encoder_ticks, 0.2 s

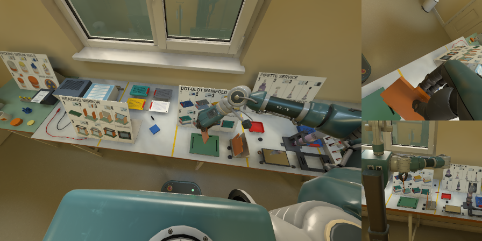R joints 77 58 -97 115 -73 55 111, 388 -98 273, 7 1 -100, -39 92 -2, 2, tips 15 37 124, 21 54 126, 4 52 124, -13 49 122, -28 50 109. Torso joints 879. Base. Head 4 60. Camera 120 0 804, 50 4 -87, 7 -100 0
2923,2709,940,3360,1222,2677,3315,2,15,37,124,21,54,126,4,52,124,-13,49,122,-28,50,109,879,0,0,2048,2094,2730

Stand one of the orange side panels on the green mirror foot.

2896,2690,885,3391,1055,2519,3554,0,15,48,120,20,45,122,4,51,123,-12,46,120,-28,50,109,880,0,0,2048,2093,2730
